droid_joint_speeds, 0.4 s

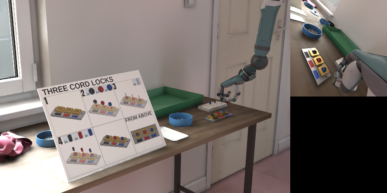R joints 7 37 136 -35 8, 504 -31 52, 9 7 -99, 97 -22 7, 0, tips 18 35 107, 19 54 108, 6 43 71. Torso joints 605. Base. Camera 551 1752 563, 18 -95 -27, -98 -18 0

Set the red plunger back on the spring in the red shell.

[-0.16, 0.24, -0.04, -0.48, 1.22, 1.00, 0.000, 0.000, 0.000, 0.000, 0.000, 0.000, 0.000, 0.000, 0.000, 0.000, 0.000, 0.000, 0.000]
